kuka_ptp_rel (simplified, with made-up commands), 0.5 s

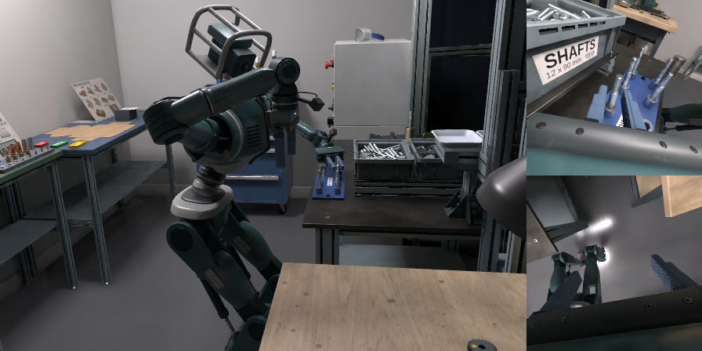R joints -1 108 31 116 -60 107 -144, 309 -368 1098, 0 0 -100, 0 -100 0, 110. L joints 108 104 -139 112 -14 45 -112, 351 310 868, 45 -84 -29, -88 -47 0, 24. Torso joints 331. Base. Camera 576 -1472 1410, -27 91 -30, 96 27 -4

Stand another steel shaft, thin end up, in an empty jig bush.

L: PTP_REL {A1 -1.06, A2 0.90, A3 2.81, A4 0.98, A5 -1.60, A6 0.30, A7 2.57}
L: GRIP(31.6)
